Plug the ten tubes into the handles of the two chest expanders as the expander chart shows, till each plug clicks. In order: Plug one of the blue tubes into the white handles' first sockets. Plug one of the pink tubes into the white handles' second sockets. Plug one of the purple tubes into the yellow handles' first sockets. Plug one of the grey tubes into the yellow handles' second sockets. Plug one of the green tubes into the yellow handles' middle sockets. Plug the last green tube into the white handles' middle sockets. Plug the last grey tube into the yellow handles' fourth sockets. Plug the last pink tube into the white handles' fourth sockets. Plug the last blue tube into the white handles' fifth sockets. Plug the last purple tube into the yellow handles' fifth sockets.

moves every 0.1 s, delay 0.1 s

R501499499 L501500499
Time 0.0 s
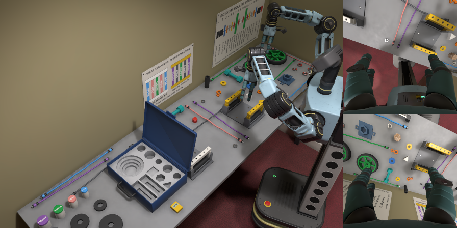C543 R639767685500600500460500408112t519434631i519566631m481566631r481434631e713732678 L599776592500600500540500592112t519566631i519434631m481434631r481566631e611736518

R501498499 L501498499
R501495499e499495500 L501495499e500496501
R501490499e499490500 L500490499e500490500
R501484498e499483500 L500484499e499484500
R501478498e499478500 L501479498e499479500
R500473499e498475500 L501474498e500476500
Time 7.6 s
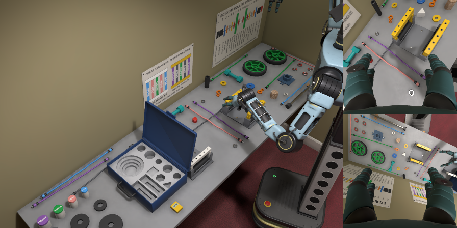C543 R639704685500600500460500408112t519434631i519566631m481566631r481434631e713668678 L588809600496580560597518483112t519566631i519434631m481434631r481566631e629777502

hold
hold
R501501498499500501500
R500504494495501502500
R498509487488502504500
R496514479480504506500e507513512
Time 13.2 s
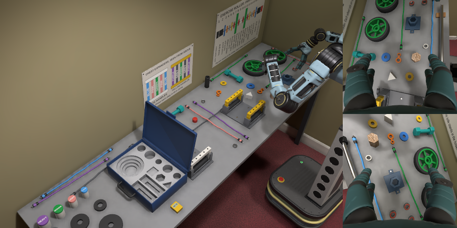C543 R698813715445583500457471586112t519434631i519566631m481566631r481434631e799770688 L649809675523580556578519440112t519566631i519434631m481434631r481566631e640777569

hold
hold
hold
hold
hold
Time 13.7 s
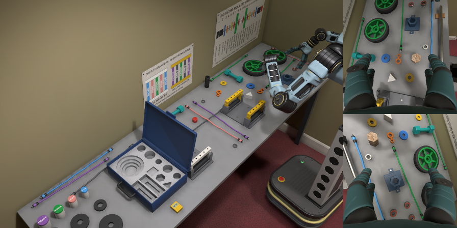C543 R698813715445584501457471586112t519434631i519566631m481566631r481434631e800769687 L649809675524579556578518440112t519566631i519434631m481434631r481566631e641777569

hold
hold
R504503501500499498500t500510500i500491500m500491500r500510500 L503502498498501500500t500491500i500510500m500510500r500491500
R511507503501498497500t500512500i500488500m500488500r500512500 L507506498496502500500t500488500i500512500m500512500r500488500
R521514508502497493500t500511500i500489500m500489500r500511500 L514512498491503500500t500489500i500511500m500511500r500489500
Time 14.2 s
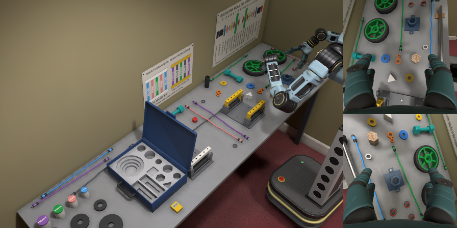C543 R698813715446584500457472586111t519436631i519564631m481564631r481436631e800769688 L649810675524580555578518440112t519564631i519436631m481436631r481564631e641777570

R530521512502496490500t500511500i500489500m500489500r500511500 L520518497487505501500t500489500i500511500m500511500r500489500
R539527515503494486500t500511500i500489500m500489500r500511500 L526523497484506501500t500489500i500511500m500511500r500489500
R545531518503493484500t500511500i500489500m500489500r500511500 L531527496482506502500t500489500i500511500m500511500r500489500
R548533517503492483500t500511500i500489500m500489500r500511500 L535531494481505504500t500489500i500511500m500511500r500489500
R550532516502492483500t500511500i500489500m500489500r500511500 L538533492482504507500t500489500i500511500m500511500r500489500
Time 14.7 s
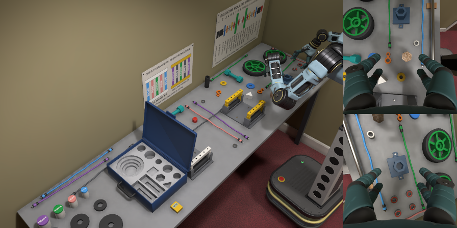C543 R712823721459591500447476581074t519456631i519546632m481546632r481454632e804765689 L658818674527589537573506432075t519545631i519454631m481454631r481546632e642779578

R552531514501492482500t500511500i500489500m500489500r500511500 L542536490483502510500t500489500i500511500m500511500r500489500
R552529512500492482500t500512500i500489500m500489500r500511500 L544537489485500513500t500488500i500511500m500511500r500489500
R549527510499493482500t500512500i500488500m500488500r500512500 L543536489487499514500t500488500i500512500m500512500r500488500
R544523508499493484500t500513499i500488499m500488499r500512499 L539533490489499513500t500487500i500512500m500512500r500488500
R534517506499495488500t500506499i500487499m500487499r500513499 L529525492492499511500t500494499i500513499m500513499r500487499
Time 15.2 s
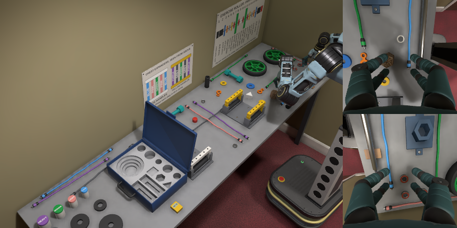C543 R735837728484599498433491573041t519474632i519531632m481531632r481470632e806761691 L676835670514598512571499430041t519527632i519470632m481470632r481531632e651782589

R522511504500496492500t500505500i500494500m500494500r500506500 L519516494495500507500t500495499i500506499m500506499r500493499
R512505501500498495500i500495500m500495500r500505500 L510508496497500504500t500499499i500503499m500503499
Rt500503499i500496499m500496499r500504499 L504503497t500493498i500508497m500508497r500492497
R501500499t500510497i500485495m500485495r500515495 Lt500499500i500503500m500503500r500497500
Rt500500501i500499500m500499500r500501500 Lt500494498i500511497m500511497r500489497
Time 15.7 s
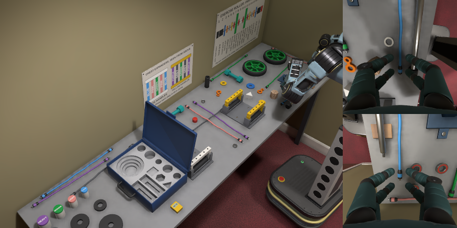C543 R745842730497600497428500569020t519482631i519519631m481519631r481481631e806761692 L685842668503600503572500430020t519518630i519481630m481481630r481519630e658783594

Rt500497501i500502501m500502501 Lt500502501i500498501m500498501r500502501
R500500499t500495501 Lt500495499i500507498m500507498r500492498
R499504498 Lt500503502i500495502m500495502r500505502
R499510498
R498519498500501500500 Li500495502m500495502
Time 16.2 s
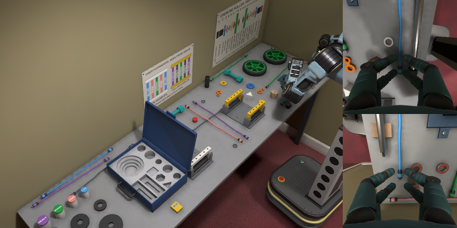C543 R745843731497600497428500570018t519482631i519517631m481517631r481483631e806761692 L685842668503600503572500430010t519514630i519487629m481487629r481512629e658783594

R499526498
R499528498
R499525498
R499519498
R499512498
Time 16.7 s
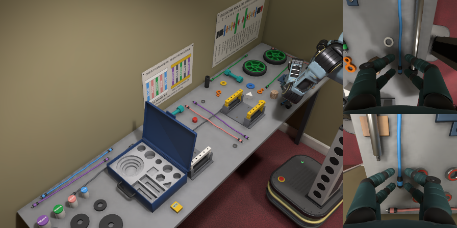C543 R744854730497600496429501570019t519482631i519517631m481517631r481483631e801766690 L685842668503600503572500430018t519517631i519483631m481483631r481517631e658783594

R500506498
hold
hold
Rt500504500i500496500m500496500r500504500
hold
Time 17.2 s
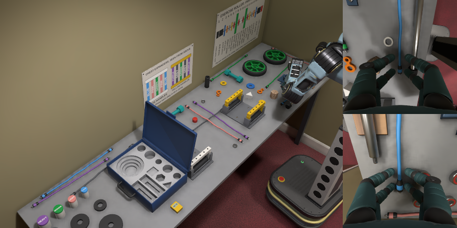C543 R744856730497600497429500570019t519482631i519517631m481517631r481483631e800767690 L685842668503600503572500430018t519517631i519483631m481483631r481518631e658783594

Rt500504500i500495500
Rt500504500i500496500m500496500r500504500
Rt500504500i500496500m500496500r500504500
Rt500504500i500496500m500496500r500504500
Rt500505500i500495500m500501500r500501500
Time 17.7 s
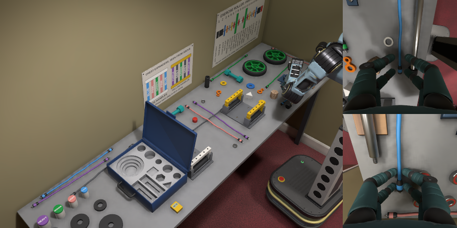C543 R744856730497600497429500570007t519488631i519511631m481514631r481485631e800767690 L685842668503600503572500430018t519517631i519483631m481483631r481518631e658783594

Rt500505500i500495500m500501500r500500499
Rt500506500i500494500
Rt500502499i500493499
Rt500512495i500483492m500486495r500515495
Rt500522488i500469481m500471485r500529486
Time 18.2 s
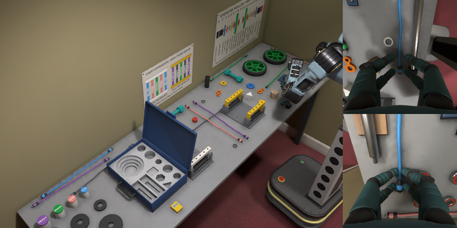C543 R744856730497600497429500570004t519490633i519510633m481515631r481485630e800767690 L685842668503600503572500430018t519517631i519483631m481483631r481518631e658783594

Rt500530481i500460469m500462474r500537475
Ri500461470m500463475r500536476
hold
hold
R503500501500501500500t500529482 L500501499
R506499505 L500503499
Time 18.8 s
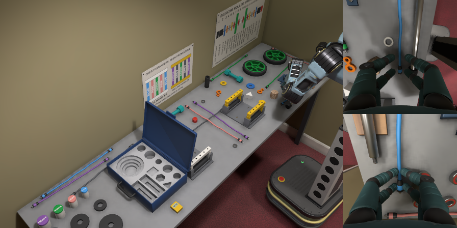C543 R744856730497600497429500570002t519490632i519508632m481512630r481488630e800767690 L685842668503600503572500430018t519517631i519483631m481483631r481518631e658783594

R512498510 L500506499
R516498514 L500508499
R516498514 L500508499
R512498511 L500506499
R507498506
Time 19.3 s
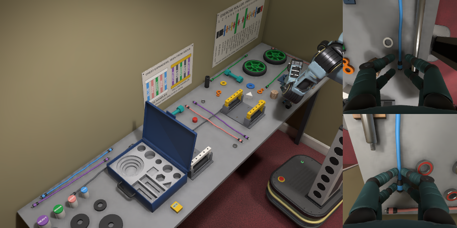C543 R749856735497600497429500571002t519490632i519508632m481512630r481488630e801766691 L685845668503600503572500430018t519517631i519483631m481483631r481518631e659783594

L500501498
hold
hold
hold
L500506500t500499500i500501500m500501500r500499500
L501514501
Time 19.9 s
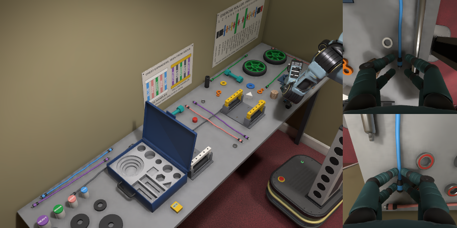C543 R751856737497600497429500571002t519490632i519508632m481512630r481488630e801765691 L685846668503600503572500430018t519517631i519483631m481483631r481518631e659783594

L501522501
L502525500501499500500
L501522500
L500516499
L500508499
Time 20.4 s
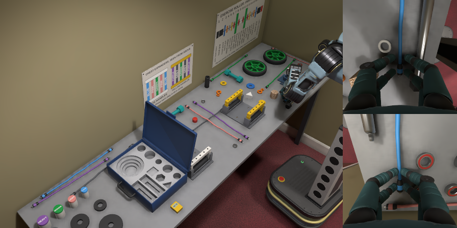C543 R751856737497600497429500571002t519490632i519509632m481512630r481488630e801765691 L685855669503600503572500431017t519516631i519484631m481484631r481517631e662784596

L500503499
Lt500494500i500505500m500505500r500495500
hold
Lt500494500i500505500m500505500
Lt500494500i500505500m500501500r500499500
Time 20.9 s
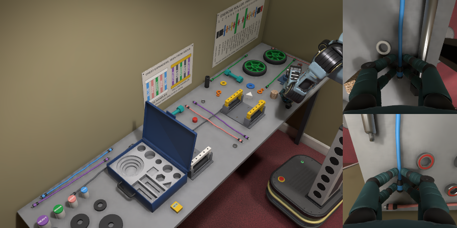C543 R751856737497600497429500571002t519490632i519509632m481512630r481488630e801765691 L685856669503600503572500431009t519512631i519487631m481486631r481515631e662784596

Lt500494500i500505500r500500499
Lt500494500i500506500
Lt500492499i500507499
Lt500495498i500505498m500502499r500499500
Lt500485493i500520490m500518493r500483494
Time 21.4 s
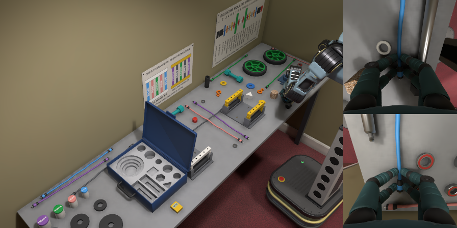C543 R751856737497600497429500571002t519490632i519509632m481512630r481488630e801765691 L685856669503600504572501431004t518508633i519488633m481486631r481515631e662784596

Lt500476486i500534479m500531483r500469484
Lt500470480i500542469m500538474r500462475
L499501499500500500500
hold
hold
